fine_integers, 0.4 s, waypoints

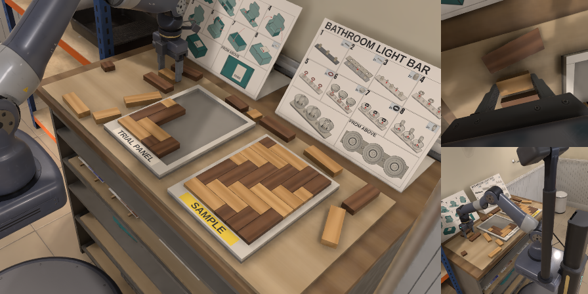R 638 125 34, 0 0 -100, 4 -100 0, 69. Base. Camera -100 -798 741, 56 51 -65, 72 -69 8
63755,12516,3413,31374,670,-51,6924,0,0,0

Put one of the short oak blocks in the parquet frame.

63366,11674,7263,31423,599,-40,5944,3,15,0
